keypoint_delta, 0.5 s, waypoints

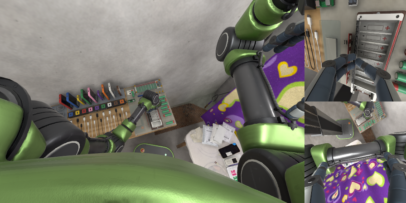R 243 192 139, 0 100 0, 17 0 99, 126, tips 0 -75 146, 12 74 147, -12 74 147. L -22 914 331, -34 94 -9, 90 35 25, 0, tips 0 8 145, 12 -7 146, -12 -6 146. Base. Head 10 66. Camera 1814, 0 91 41, 100 0 0

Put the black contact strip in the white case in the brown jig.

R499500499 L496507499501499500501499500t500493496i500505498m500505497 B500500500 E500500
